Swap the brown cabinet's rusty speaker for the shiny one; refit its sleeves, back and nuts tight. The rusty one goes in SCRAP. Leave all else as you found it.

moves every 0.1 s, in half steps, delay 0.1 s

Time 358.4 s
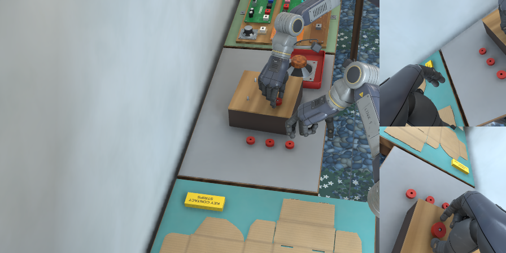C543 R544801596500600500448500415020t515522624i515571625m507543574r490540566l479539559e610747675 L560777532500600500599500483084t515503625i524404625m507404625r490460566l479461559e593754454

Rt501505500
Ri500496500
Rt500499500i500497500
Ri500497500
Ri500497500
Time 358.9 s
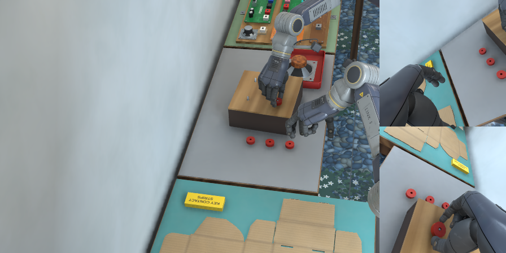C543 R544800597500600500447500415016t515525624i515567625m507543574r490540566l479539559e610747675 L560777532500600500599500483084t515503625i524404625m507404625r490460566l479461559e593754454

Ri500496500
Rt501508499i501495499m500500499r500500499
Rt501515497i502489497m500500497r500500497l500501498
Rt501519495i502484495l501500497
R502500500500502500500m500500497r500500497l501501497
R502500500500516500500t501518495i502483494m500500497r500500497l501501498e503484504
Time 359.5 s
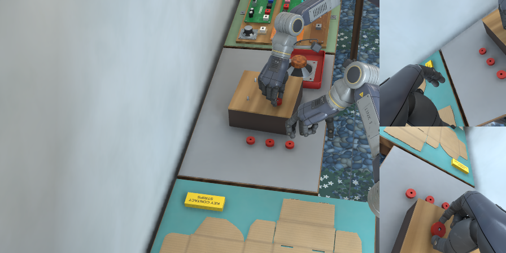C543 R544801597500600500447500415012t515527624i515564625m507543571r490540563l479539557e610747675 L560777532500600500599500483084t515503625i524404625m507404625r490460566l479461559e593754454

R502498500500532502500m500500497r500500497l500500498
R502500500500550502500m500500497r500500497l500500498
R502500502500564500500t503518495i503484495m500500497r500500497l500500498e496474501
R502498502500570500500
R502500500500574500500m500500497r500501498l500501498
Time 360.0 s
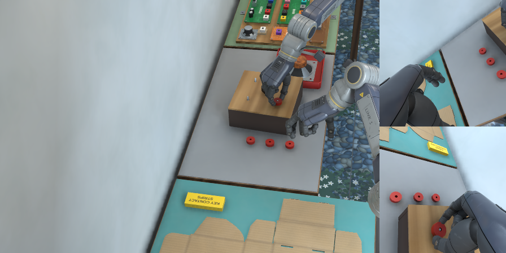C543 R544801597500600500416500445011t513527624i516564625m507543567r490540559l479540553e611741676 L560777532500600500599500483084t515503625i524404625m507404625r490460566l479461559e593754454

R502500500500576500500
R502498500500584500500e454496460
R502500500500592500500t505518495m500501498r499501499l500501499
R502500500500596500500e438504430
R502498500500596500500
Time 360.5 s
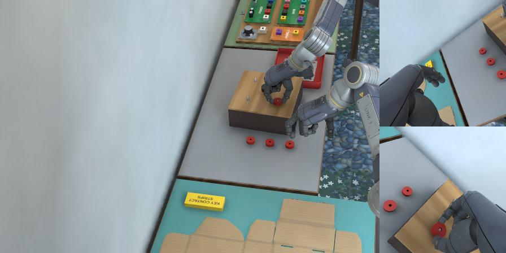C543 R544801597500600500402500521011t513528624i516564625m507544563r490541557l478541551e600739666 L560777532500600500599500483084t515503625i524404625m507404625r490460566l479461559e593754454

R502498500500590500500t507518495m500501500r500501499e447512423
R502500498500582500500
R502500498500572498500e467492434 Le500498500
R502500498500562498500e473462439
R502498498500540500500e484468460
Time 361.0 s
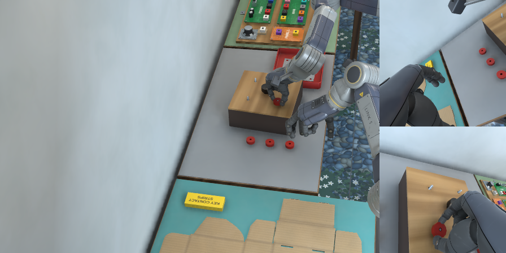C543 R544801597500600500445500584011t512528624i516563625m507545563r490542556l478542551e588741647 L560777532500600500599500483084t515503625i524404625m507404625r490460566l479461559e592754454

R502498498500516498500
Rt509517495r500501500
hold
Rt508515496i501486495
R504500497498488500500t503506499i500494499
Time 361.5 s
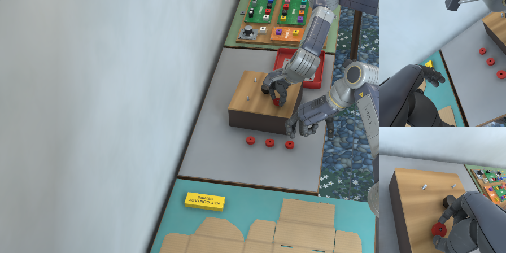C543 R544801597500600501456500590011t513528624i516564625m507545563r490543556l478542551e586737643 L560777532500600500599500483084t515503625i524404625m507404625r490460566l479461559e593754454

R504500497498472500500t499499500i500501500r500499500
R504500499500454500500t499498500i501501500e515486532
R504500499500440500500t499497500i501502500
R502500502500434500500t500496500i501502500
R502500502500434500500t503503501i499500500m500498509r500498507l501498506e534484558
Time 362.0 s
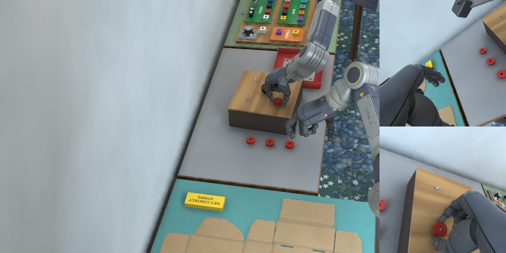C543 R544801596500600500424500565016t512526624i517568626m507545563r490542556l478542551e589734650 L560777532500600500599500483084t515503625i524404625m507404625r490460566l479461559e593753454

R502498502500438500500t503506500i499495499m499498511r500498509l501497508
R502498502500446500500t503513497i500488497m499499506r500499505l500499505
R502498502498478500500t501501500i500496500m500501504r500500504l500500503
R502498502498516500500t500507498i501495499m500500501r500500501l500500501e493498491
R500498500500538500500t500514496i502488496m500500498r500501498l500500498
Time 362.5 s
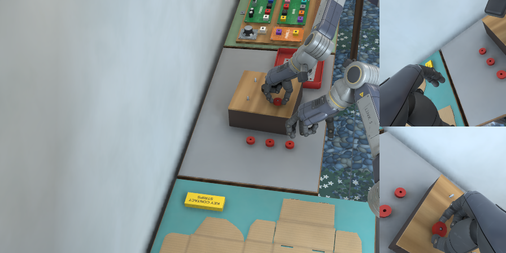C543 R544801597500600500405500531012t516528624i516566626m506543573r490540565l479539559e597732661 L560777532500600500599500483084t515503625i524404625m507404625r490460566l479461559e593754454

R502498500500550500500t500520494i502483494r500500497l501500497
R502498500500562500500t502519494m500500497r500500497e466514446
R502498502500572500500m500500497r500500497l501501498
R502498502500570500500t507519495m500500497l500500498e472512445
R504498501500562500500m500500497r500500497l500500498e476504447
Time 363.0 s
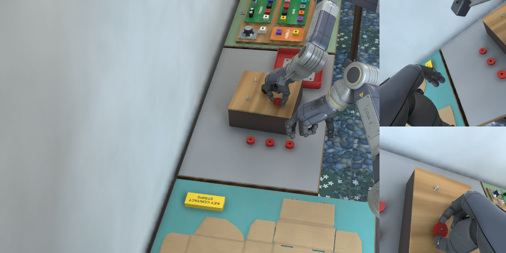C543 R544801596500600499436500577009t510529624i516564625m506543569r490540561l479540555e589735649 L560777532500600500599500483084t515503625i524404625m507404625r490460566l479461559e593753454

R504498501502540500500t509519495m500500497l500500498
Rm500500497r500501497l500501498
hold
Rt511519494m500501498l500501498
Rt510516496i501487496
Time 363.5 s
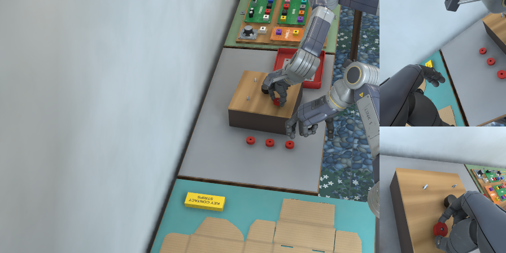C543 R544801596500600500456500590009t509530624i516565625m506543564r490541557l479541552e586736642 L560777532500600500599500483084t515503625i524404625m507404625r490460566l479461559e593753454

R505498503t504507499i500494499m500501500l501500500
R505496503t499500500i500501500m500499501l500499501
R504496501t500498500i500502500r500500501
R504494501t500497500i500503500l500500501e500494498
R502488502498500500500t500496500i500503500e502480500
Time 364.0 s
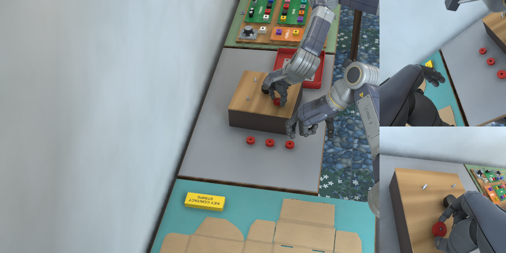C543 R544800596500600501456500590013t509528624i517567625m506543565r490541557l478540552e586735642 L560777532500600500599500483084t515503625i524404625m507404625r490460566l479461559e593753454

R502480500t502493500i499506500m500500504r500500502l500500502e501474496
R503468494500492500500t504494500m500500506r500499504e503464495
R506460485500482500500t504497500i499502500m500500506l501498503e506462497
R510476470500462500500t503499500m500500505l501498503e506472503
R512500456500438500500t502500500r500500502l501499503
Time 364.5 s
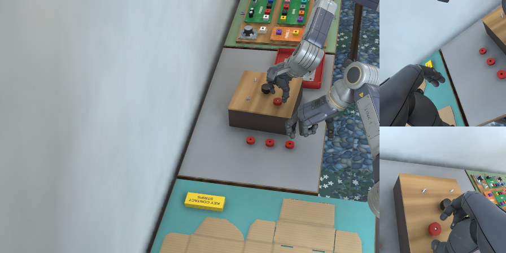C543 R545793594500600500447500585022t513521624i516573625m506543571r491540561l479539555e587727642 L560777532500600500599500483084t515503625i524404625m507404625r490460566l479461559e593754454

R513514450500428500500m500500502
R515518447500426500500r500500502l500500502
R515518445498426500500r499500502
R513518446498428500500
R513522452498428500500r500500502l500501501
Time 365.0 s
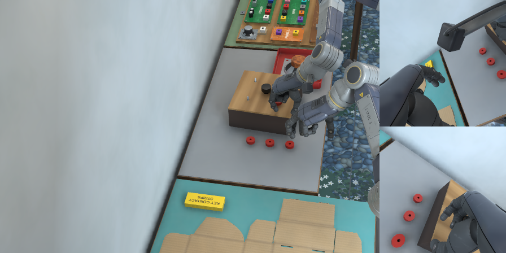C543 R548797579500600500405500531022t515521624i515573625m506543573r490540564l479538559e588728645 L560777532500600500599500483084t515503625i524404625m507404625r490460566l479461559e593754454

R512526458498428500500e510518525
R509536466498448500500m500501501r500500501e504516514
R509548475500474500500
R506544485
R503532494498498500500
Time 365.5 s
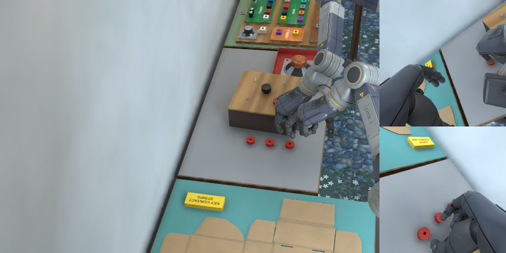C543 R551808569501600501401501485023t515521624i516573625m506544574r490540566l479539559e588733648 L560777532500600500599500483084t515503625i524404625m507404625r490460566l479461559e593754454

R502516500
hold
hold
hold
R502510502
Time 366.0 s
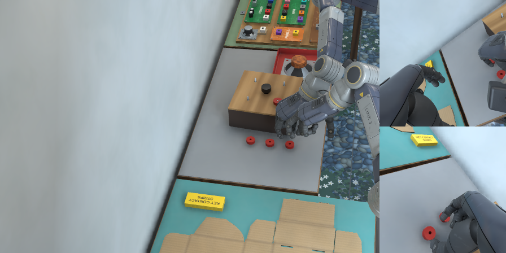C543 R551811568500600500401500485023t515521624i516573625m506544574r490540566l479539559e588736648 L560777532500600500599500483084t515503625i524404625m507404625r490460566l479461559e593754454

R502522502500500502500
R502532500e494516489
R502538500 Le498504502
R502534500500500500500
R502524502
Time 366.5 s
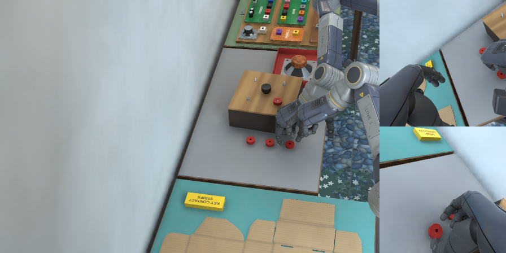C543 R551819568500600500401500485023t515521624i516573625m506544574r490540566l479539559e587740647 L560777532500600500599500483084t515503625i524404625m507404625r490460566l479461559e593754454

R502510502
hold
hold
Rt500504500i499496500
Rt500505500
Ri500495500
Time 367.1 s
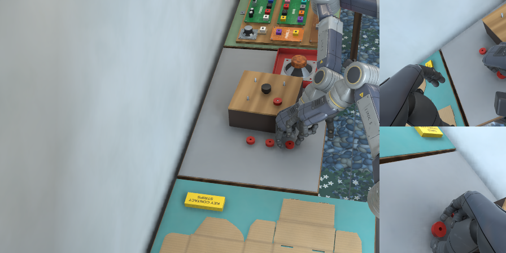C543 R551821568500600500401500485020t515523624i515571625m506544574r490540566l479539559e587743646 L560777532500600500599500483084t515503625i524404625m507404625r490460566l479461559e592754454

Rt500504500i500495500
Rt500504500i500495500
Rt500504500i500495500
Rt501500500i500498500
Rt501504499i501495499m500500499r500500499
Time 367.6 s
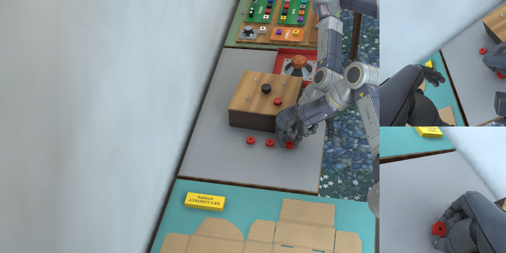C543 R551821568500600500401500485012t515527625i515565626m506544574r490540566l479539559e587743646 L560777532500600500599500483084t515503625i524404625m507404625r490460566l479461559e592754454

Rt501509498i502491497m500500497r500500497l500500497
Rt501512497i502489497l501500497
Rt500511497i501490497m500500497r500500497
R502490500t500512497i501489497m500500497r500500497l501501498
R502478500m500500497l500500498
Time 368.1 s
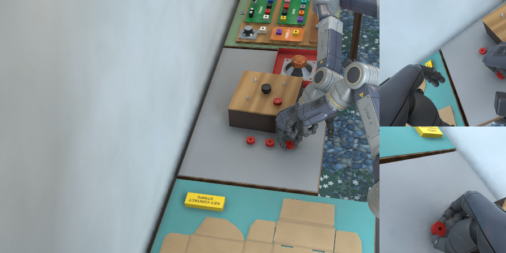C543 R551821568500600500401500485011t515528624i515564625m507544571r490540563l479539556e587743646 L560777532500600500599500483084t515503625i524404625m507404625r490460566l479461559e592754454

R502456502m500500497r500500497l500500498e503470506
R503438504t501512497m500500497l500500498e505456507
R502428512m500500497r500501497l500501498e510454515
R503426520500498500500e518452528
R502436532500482500500m500500497r500501498l500501498
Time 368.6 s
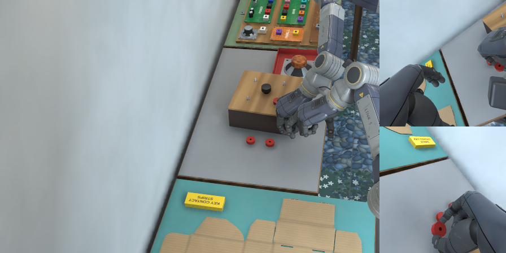C543 R550806570500600500401500485011t515528624i515564625m507544566r490540558l479540553e588734649 L560777532500600500599500483084t515503625i524404625m507404625r490460566l479461559e592754454

R502452540500462500500
R503466548500444500500
R503476552502434498500t502511497m500501499r500501499l500501499e560476568
R501482552500436500500e556484557
R499488551500442500500
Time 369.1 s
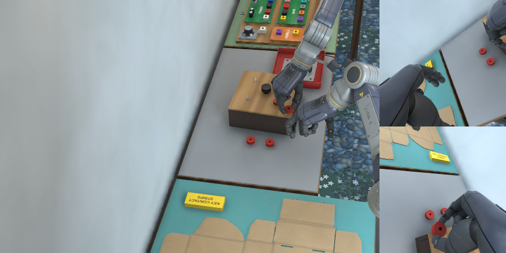C543 R551795582500600501418501443011t515528624i515564625m507545563r490541556l478542551e601725665 L560777532500600500599500483084t515503625i524404625m507404625r490460566l479461559e592754454

R501492552500444500500r499502499
R502492554500442500500e530594538
R502492558500438500500e522600525
R503494564500434500500
R503494566500430500500
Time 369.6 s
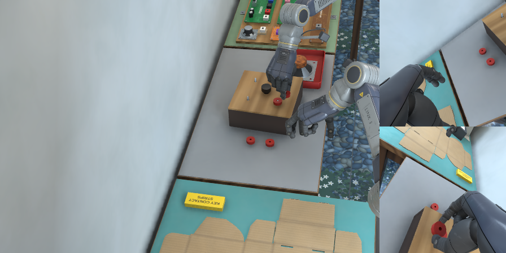C543 R550793597500600500461500408011t515528624i515564625m507545563r490543556l478542551e612741677 L560777532500600500599500483084t515503625i524404625m507404625r490460566l479461559e593754454

R503492566500428500500
R503492564502430500500e477504483
R502492558502438500500e475492481
R501494548502448500500e471490478
R500496532502462502500e477486483
